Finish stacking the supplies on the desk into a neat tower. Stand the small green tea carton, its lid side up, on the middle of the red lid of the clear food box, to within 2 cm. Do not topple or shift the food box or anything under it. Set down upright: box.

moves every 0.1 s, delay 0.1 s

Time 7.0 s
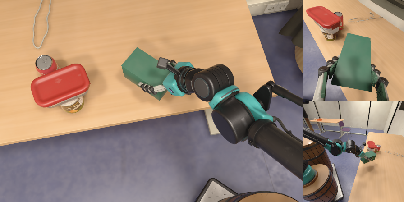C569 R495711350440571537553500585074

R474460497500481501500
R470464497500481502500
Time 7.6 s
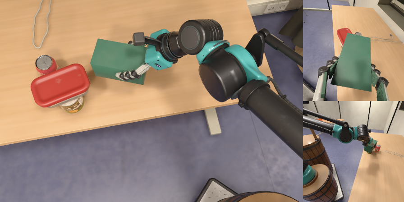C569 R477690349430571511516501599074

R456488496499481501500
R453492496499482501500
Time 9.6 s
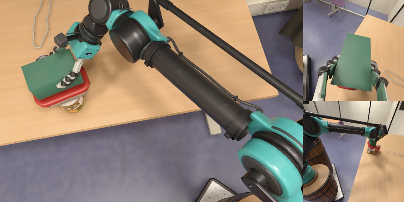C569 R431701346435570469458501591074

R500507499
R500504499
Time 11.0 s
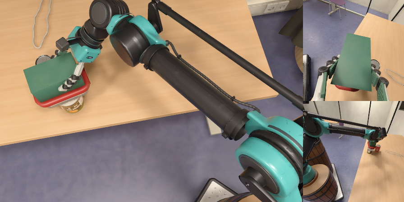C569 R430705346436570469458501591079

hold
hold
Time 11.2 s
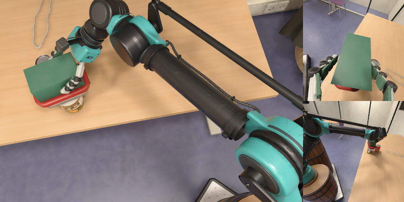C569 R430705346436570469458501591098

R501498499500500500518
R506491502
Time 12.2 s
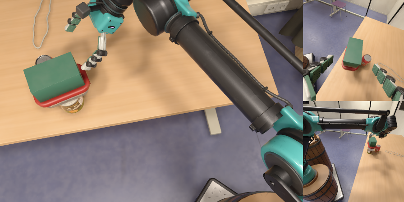C569 R448681354436570469458501591116

hold
hold
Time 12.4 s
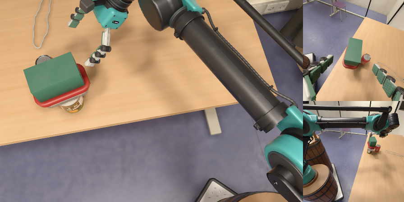C569 R450679355436570469458501591116

R500499499
hold
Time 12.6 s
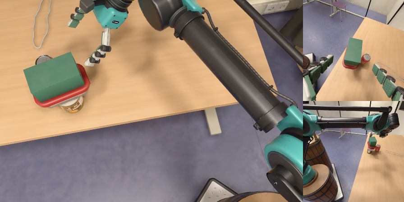C569 R450679355436570469458501591116

hold
hold
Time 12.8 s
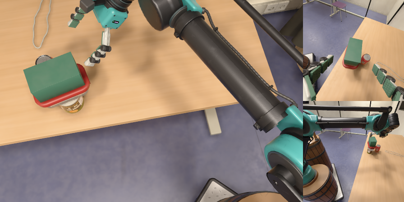C569 R450679355436570469458501591116

hold
hold
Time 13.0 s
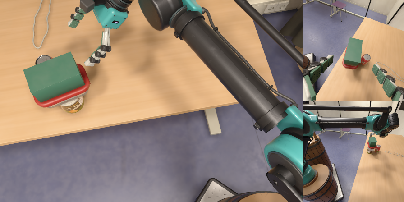C569 R450679355436570469458501591116

hold
hold
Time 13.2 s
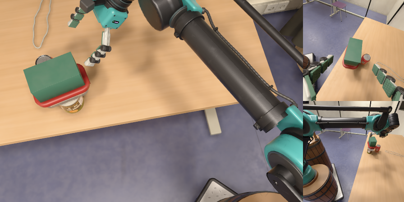C569 R450679355436570469458501591116

done
